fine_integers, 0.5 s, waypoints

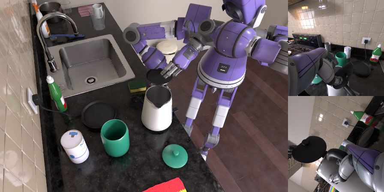R 321 -249 145, 79 59 17, 59 -80 5, 10, tips 15 13 124, 20 36 71, 6 40 64, -10 37 60. L 330 -231 304, 5 -51 -86, -99 6 -9, 42, tips 15 -19 124, 24 -75 125, 7 -75 125, -10 -40 67. Camera 986 -66 888, -62 -25 -74, -38 92 0
32103,-24926,14468,-16737,-6076,-20209,1024,1488,1276,12413,1965,3589,7051,584,4011,6450,-994,3686,6008,32983,-23053,30427,18656,-20282,6026,4162,1514,-1866,12422,2380,-7545,12541,654,-7510,12532,-993,-4017,6661

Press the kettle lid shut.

32067,-25030,14502,-16805,-6044,-20147,1166,1514,1144,12440,1963,3598,7049,536,4197,6125,-1008,3919,5652,36087,-22346,28323,17975,-18441,4476,4198,1517,-1876,12422,2375,-7553,12464,657,-7504,12536,-993,-3944,6611
